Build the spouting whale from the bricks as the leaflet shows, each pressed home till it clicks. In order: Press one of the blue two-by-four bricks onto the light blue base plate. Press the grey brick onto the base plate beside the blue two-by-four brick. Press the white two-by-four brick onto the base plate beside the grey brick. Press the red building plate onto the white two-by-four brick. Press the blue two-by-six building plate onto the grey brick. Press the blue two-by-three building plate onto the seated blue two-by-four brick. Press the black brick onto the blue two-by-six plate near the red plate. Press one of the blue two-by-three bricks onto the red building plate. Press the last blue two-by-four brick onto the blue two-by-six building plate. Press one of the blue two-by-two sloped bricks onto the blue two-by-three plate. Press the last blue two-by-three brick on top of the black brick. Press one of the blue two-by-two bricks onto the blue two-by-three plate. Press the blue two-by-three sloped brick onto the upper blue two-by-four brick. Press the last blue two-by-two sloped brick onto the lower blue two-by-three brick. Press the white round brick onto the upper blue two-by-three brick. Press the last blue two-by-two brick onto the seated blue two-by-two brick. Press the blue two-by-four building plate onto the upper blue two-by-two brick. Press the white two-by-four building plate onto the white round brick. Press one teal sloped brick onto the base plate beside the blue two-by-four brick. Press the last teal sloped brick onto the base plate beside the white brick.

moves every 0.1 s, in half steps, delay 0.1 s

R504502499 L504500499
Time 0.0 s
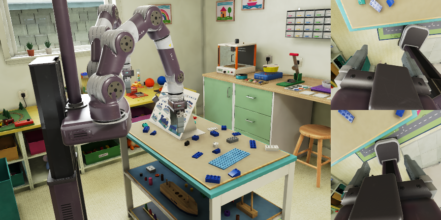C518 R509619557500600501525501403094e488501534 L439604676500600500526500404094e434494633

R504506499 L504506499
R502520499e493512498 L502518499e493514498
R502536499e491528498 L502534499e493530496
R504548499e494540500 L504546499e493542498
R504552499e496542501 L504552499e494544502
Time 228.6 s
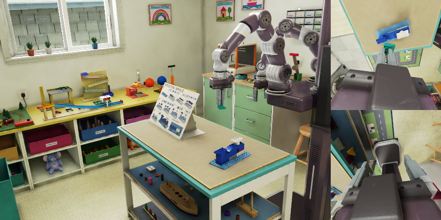C518 R654643728499600500585501553094e683524713 L564606592500600500598500520008e614510620

L505540480500492500500
L510568466500486500500
L513588455500480500500
L516600450500478500500
L515602448498478501500
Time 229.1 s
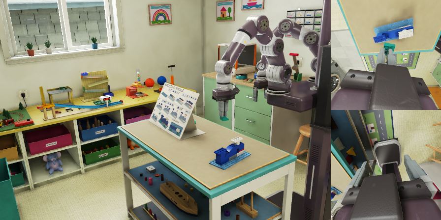C518 R654643728499600500585501553094e683524713 L567624583500600501594499533008e607518611

L517602448498478501500
L517602448498476501500
L514604453498476501500
L511606458498476501500
L504608470498474501500
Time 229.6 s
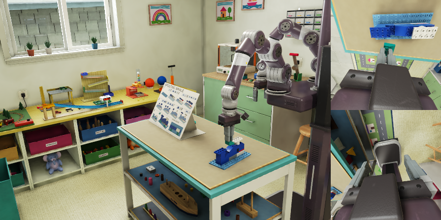C518 R654642728499600500585501553094e683524713 L572651571500600501585499553008e600536596

L495606483498474501500
L491584498498478501500
L488556509498484501500
L492528508
hold
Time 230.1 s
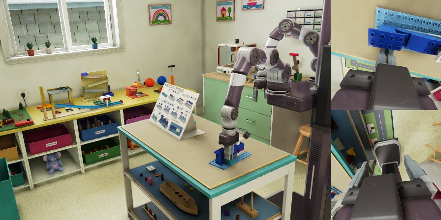C518 R654643728499600500585501553094e683524713 L570669570500600500575500566008e594550592

hold
hold
L493510506
L489518511
L491520511
L495514505
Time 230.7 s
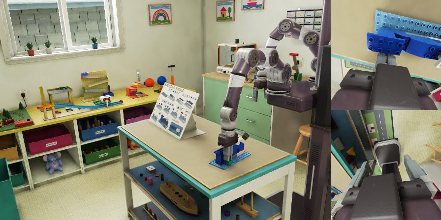C518 R654643728499600500585501553094e683524713 L569671572500600500575500566008e592552592

L498510501
L498510499500498500500
L498514499
L498518501
L500524500
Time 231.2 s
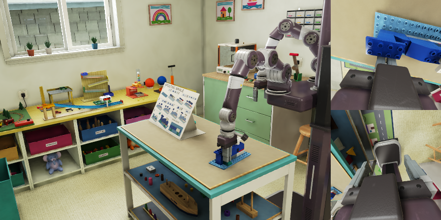C518 R654643728499600500585501553094e683524713 L569672572500600500575500567008e592553592

L500526500
L498528501
hold
hold
L498532501
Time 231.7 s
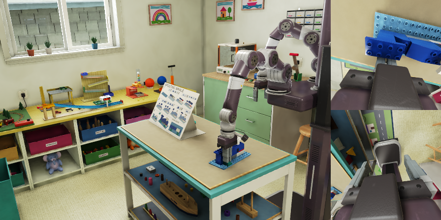C518 R654643728499600500585501553094e683524713 L569672572500600500575500567008e592554592

L498536501
L498538501
hold
hold
L498518501
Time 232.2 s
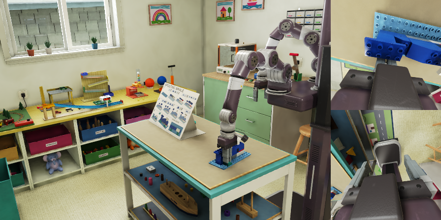C518 R654643728499600500585501553094e683524713 L569673572500600500575500567008e592554592

L498506501
L498502501
L500502500500500500512
hold
hold
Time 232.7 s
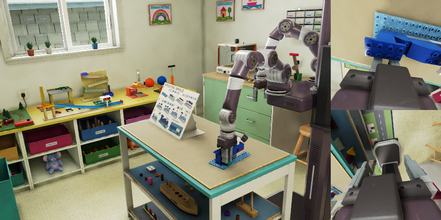C518 R654642728499600500585501553094e683524713 L569673572500600500575500567020e592553592

hold
L498502499
L502494493
L508484490
L514474492
L518464499
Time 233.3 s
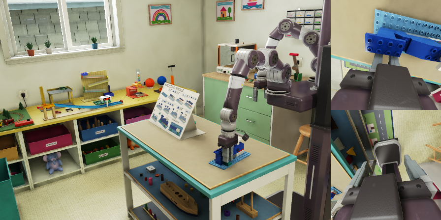C518 R654642728499600500585501553094e683524713 L570670571500600500575500567020e594550592

L521442517502494499500
L519424538502490501500
L508422562502488501500
L497434582504486501529
L489456596504486501500
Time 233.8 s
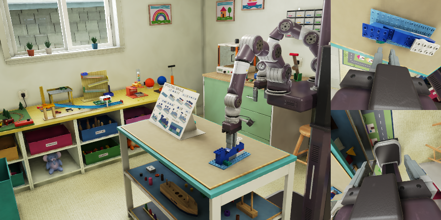C518 R654642728499600500585501553094e683524713 L574652581498600500570501572020e600531602

L485474606504486501500
L483492612504486501500
L483504614504486501500
L481510615505486503500
L481510615505486503500
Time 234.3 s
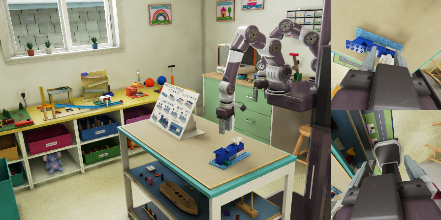C518 R654642728499600500585501553094e683524713 L571647609496600502559501580049e597526620

L483512614505486503500
L483512614505486503500
L481512615505486503500
L481510615503486503500
L481510615503486503500
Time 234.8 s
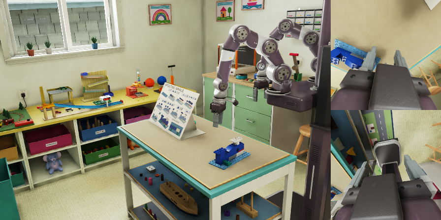C518 R654642728499600500585501553094e683524713 L566649639493600503548501588049e592527640

L481510615505486503500
L480508617505486503500
L480508617503486503500
L479512615503486503500
L479514615503486503500
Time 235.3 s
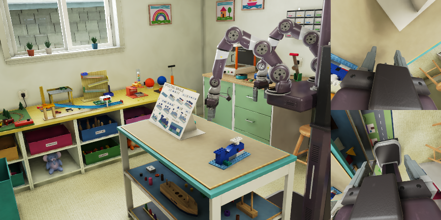C518 R654643728499600500585501553094e683524713 L561651672490599503535501594049e592530661

L476520612505486505500
L471526609505486505500
L467532606503486503500
L462538604503486503500
L459544600503486503500
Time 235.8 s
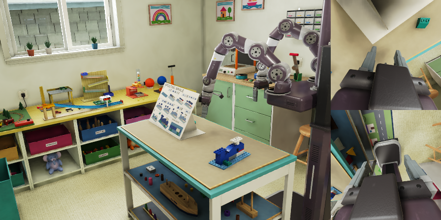C518 R654643728499600500585501553094e683524713 L554657698486599503524501597049e591542678

L456546597503486503500
L455546595503488505500
L459542592503488505500
L468532575503492503500
L481522551
